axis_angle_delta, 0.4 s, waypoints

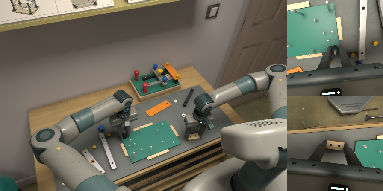R 445 -210 31, -1 0 -100, 22 98 0, 61. L 587 119 51, 0 0 -100, 0 100 0, 27. Base. Camera -33 321 1014, 62 -30 -72, -41 -91 3

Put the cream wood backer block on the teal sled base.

right position: 1.7 7.0 4.0; rotation: -0.09 -0.07 0.99 3.0; gripper: 5.5
left position: 0.0 0.0 4.2; gripper: 2.5
base: 0.0 0.0 0.0
